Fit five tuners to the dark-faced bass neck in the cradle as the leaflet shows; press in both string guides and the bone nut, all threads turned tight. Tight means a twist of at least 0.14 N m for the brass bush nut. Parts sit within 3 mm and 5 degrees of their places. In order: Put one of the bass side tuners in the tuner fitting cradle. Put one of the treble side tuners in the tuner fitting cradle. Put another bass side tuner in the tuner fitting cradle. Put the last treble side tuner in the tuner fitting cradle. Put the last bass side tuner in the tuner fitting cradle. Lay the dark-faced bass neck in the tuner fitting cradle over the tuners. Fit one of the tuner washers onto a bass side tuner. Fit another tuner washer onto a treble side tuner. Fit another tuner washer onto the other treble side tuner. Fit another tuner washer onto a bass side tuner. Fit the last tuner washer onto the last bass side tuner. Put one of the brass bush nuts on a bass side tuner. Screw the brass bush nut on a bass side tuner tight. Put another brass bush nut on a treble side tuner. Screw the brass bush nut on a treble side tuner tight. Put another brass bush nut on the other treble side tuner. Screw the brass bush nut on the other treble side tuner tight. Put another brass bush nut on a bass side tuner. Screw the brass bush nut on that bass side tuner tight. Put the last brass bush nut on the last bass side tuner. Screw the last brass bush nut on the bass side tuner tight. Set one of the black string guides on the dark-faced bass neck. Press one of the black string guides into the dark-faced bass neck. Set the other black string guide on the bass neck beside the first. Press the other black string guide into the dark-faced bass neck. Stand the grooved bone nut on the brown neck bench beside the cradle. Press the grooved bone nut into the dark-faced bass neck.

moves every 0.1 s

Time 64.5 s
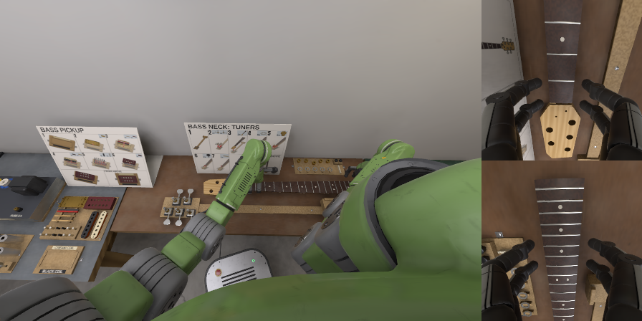C557 R626678335499600500499500400078t518453647i518547647m482547647r482453647e569615283 L511678336500600500499500400057t518537646i518463646m482464646r482537646e471625270 E484557

hold
hold
R500500499
hold
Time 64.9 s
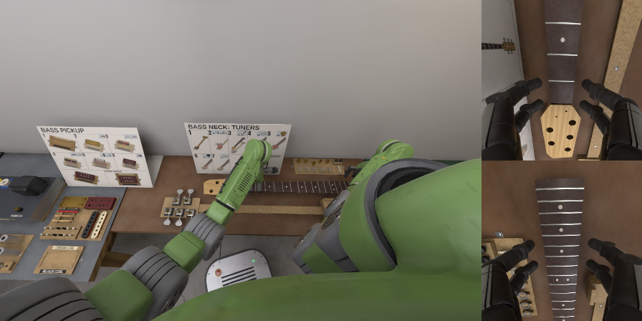C557 R626678335500600500499500400078t518453647i518547647m482547647r482453647e569613283 L511678336500600500499500400057t518537646i518463646m482464646r482537646e471625270 E484557

R500505499 L499505499
R500513499 L500514499
R500517499 L501518499
R500517499t500501500i500499500m500499500r500501500 L501517500t500499500i500501500m500501500r500499500
